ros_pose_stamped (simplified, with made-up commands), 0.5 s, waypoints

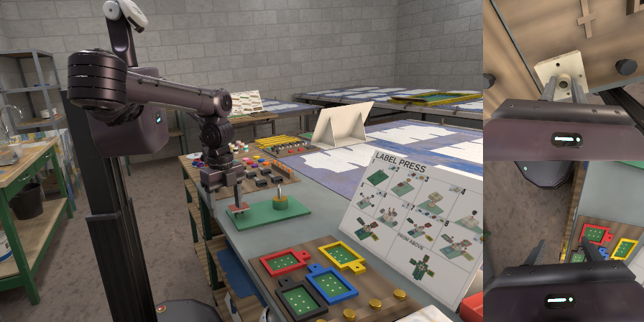R 353 -289 211, 0 0 -100, 82 57 0, 70. L 229 446 54, 0 0 -100, -5 -100 0, 29. Base. Camera 429 -1051 575, -3 96 -29, 100 0 -9
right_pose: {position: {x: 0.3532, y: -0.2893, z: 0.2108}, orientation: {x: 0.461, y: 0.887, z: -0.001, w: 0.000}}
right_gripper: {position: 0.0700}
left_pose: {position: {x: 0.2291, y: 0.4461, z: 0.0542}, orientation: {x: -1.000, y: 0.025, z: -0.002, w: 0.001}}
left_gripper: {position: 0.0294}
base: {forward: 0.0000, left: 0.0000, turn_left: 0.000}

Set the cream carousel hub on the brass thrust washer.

right_pose: {position: {x: 0.3529, y: -0.2885, z: 0.2111}, orientation: {x: 0.461, y: 0.887, z: -0.001, w: 0.000}}
left_pose: {position: {x: 0.2417, y: 0.4318, z: 0.0906}, orientation: {x: -1.000, y: 0.025, z: -0.002, w: 0.001}}
left_gripper: {position: 0.0213}
